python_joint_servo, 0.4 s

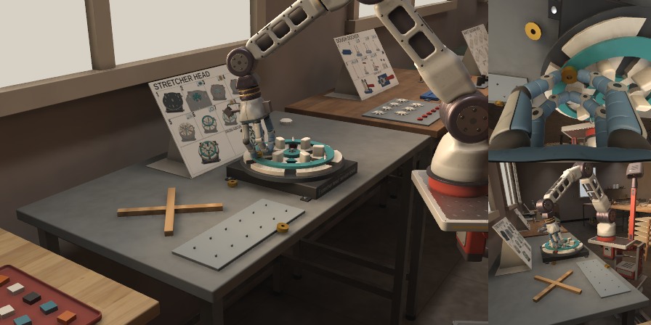R joints 5 33 95 5 65 104, 827 -26 93, -21 10 -97, -37 -93 -1, 21, tips 18 -18 146, 18 18 145, -18 4 142, -18 -6 141. Torso joints 373. Base. Camera 771 1427 584, 7 -94 -34, -100 -7 -2
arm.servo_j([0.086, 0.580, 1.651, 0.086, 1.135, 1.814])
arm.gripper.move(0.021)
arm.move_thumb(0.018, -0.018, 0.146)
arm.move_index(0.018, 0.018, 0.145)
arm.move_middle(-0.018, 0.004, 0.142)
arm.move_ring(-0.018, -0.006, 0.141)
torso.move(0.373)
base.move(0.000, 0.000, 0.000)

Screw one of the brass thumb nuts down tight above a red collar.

arm.servo_j([0.086, 0.580, 1.650, 0.087, 1.136, 1.828])
arm.move_thumb(0.018, -0.019, 0.146)
arm.move_index(0.018, 0.019, 0.146)
arm.move_middle(-0.018, 0.005, 0.142)
arm.move_ring(-0.018, -0.006, 0.142)
